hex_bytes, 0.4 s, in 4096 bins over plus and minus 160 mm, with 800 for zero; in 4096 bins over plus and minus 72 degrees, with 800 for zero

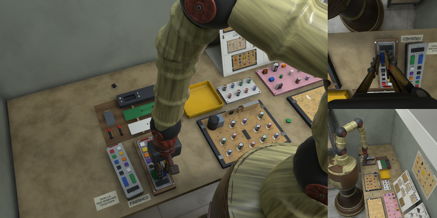R 14 912 423, -1 100 1, -93 -1 -37, 15. Base. Camera 957, 1 80 60, 100 -2 0

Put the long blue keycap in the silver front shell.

7FF803822800800800E8C800800800
